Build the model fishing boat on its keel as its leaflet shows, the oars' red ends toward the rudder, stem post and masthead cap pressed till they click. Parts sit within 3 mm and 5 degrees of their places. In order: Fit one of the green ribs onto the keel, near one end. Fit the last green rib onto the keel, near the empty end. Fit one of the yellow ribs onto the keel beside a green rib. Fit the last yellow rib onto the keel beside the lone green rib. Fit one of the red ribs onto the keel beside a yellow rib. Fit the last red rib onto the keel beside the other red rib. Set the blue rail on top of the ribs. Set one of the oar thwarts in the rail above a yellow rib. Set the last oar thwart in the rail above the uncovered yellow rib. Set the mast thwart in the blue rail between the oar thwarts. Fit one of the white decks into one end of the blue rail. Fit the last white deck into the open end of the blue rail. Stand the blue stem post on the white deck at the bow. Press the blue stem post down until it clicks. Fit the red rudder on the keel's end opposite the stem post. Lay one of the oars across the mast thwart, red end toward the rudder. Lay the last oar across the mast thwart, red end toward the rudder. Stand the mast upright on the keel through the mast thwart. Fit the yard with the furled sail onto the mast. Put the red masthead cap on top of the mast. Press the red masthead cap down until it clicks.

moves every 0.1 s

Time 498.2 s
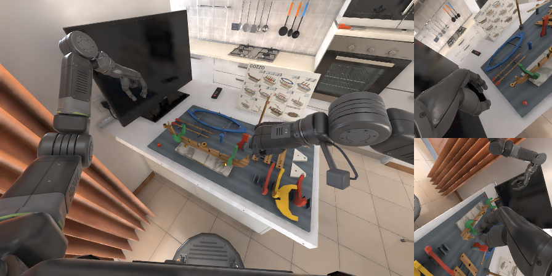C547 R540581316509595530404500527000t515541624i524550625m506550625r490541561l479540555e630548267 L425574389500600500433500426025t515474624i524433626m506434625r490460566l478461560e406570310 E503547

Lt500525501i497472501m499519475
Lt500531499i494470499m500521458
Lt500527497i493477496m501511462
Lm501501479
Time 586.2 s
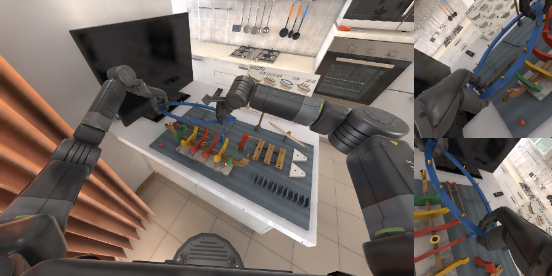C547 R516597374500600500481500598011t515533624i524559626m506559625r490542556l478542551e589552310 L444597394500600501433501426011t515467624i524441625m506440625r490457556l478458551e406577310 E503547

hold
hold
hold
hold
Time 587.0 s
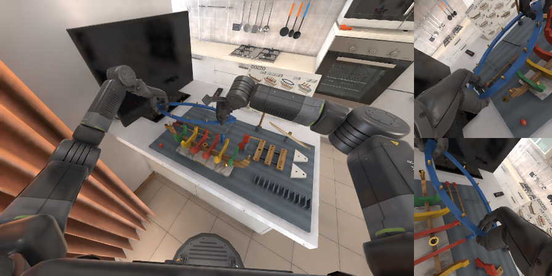C547 R516597373500600500480500598011t515533624i524559626m506559625r490543556l478542551e589552308 L444597393500600500433500426011t515467624i524441625m506440625r490457556l478458551e407577308 E503547

R503498490500501500500 L503498493500501500500
R505498480500503500500 L507498487500503500500
R509498466500505500500 L513498479500506500500
R511499455500507500500 L517498473500508500500
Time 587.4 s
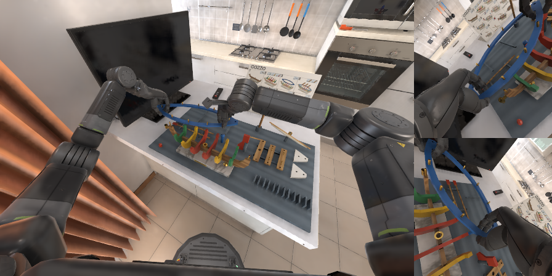C547 R517597366500600500484500599011t515533624i524559626m506559625r490543556l478542551e593552306 L447597389500600500430500429011t515467624i524441625m506440625r490457556l478458551e405579306 E503547

R513499447500509500500 L520499468500509500500
R513499444500509500500e518497489 L522498467500509500500
R513499445500509500500 L522498467500509500500
R512500448499509500500 L521499468500509500500
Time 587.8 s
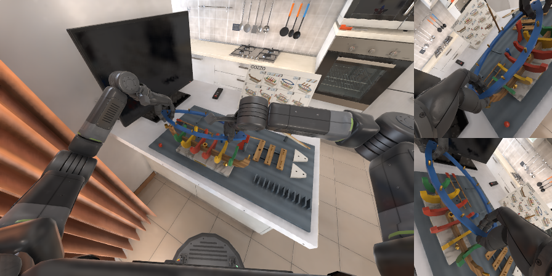C547 R522596345499600501497499600011t515533624i524559626m506559625r490543556l478542551e601552302 L455597377500600501421500438011t515467624i524441625m506440625r490457556l478458551e402583303 E503547

R510503455499508500500 L518502473499508500500
R507505466499506499500 L514505480499506500500
R504509481 L508509488
R502511492 L503511495
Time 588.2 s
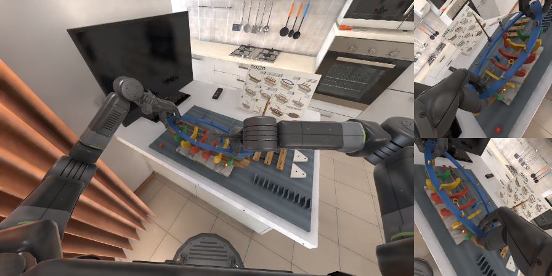C547 R525599331500600501505499600011t515533624i524559626m506559625r490543556l478542551e603554300 L461599368500600500416500445011t515467624i524440625m506440625r490457556l478458551e402587301 E503547

R500508497
L500502499
hold
hold
hold
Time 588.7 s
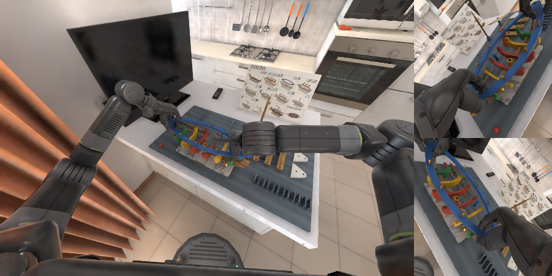C547 R525601331500600500505500600011t515533624i524559626m506559625r490543556l478542551e603555300 L461601368500600500416500445011t515467624i524440625m506440625r490457556l478458551e401588300 E503547

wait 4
L500498500
hold
R501499499 L500499499
hold
hold
R501500499502500499500 L500500498502500499500
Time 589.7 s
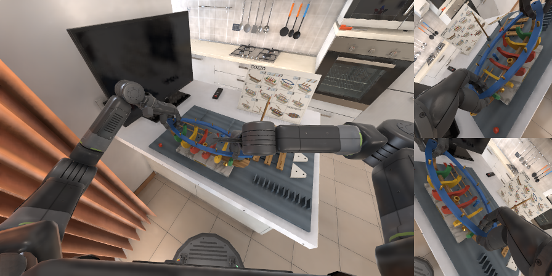C547 R525601331500600500505500600011t515533624i524559626m506559625r490543556l478542551e603555300 L461601368500600500416500445011t515467624i524440625m506440625r490457556l478458551e402588300 E503547

R501501499503500498500 L500502498503499498500
R501503499 L499504498503499498500
R501504499502499499500 L499504498
R501505499 L500504499
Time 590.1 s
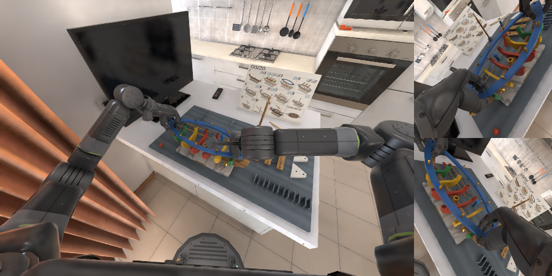C547 R525603331502600503505497600011t515533624i524559626m506559625r490543556l478542551e603556300 L461603368502600504417504444011t515467624i524440625m506440625r490457556l478458551e400590297 E503547

R501504499 L501504500
R501502499
L500501499
L500499499
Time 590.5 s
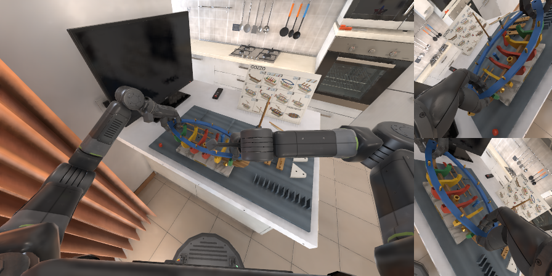C547 R525603331502600504504496600011t516533625i524559626m506559625r490543556l478542551e603556300 L461604368502600503417504444012t515467624i524440625m506440625r490457556l478458551e400590297 E503547

hold
hold
R501496499e501495500 L500495499
R501493499e501493500 L500491499
hold
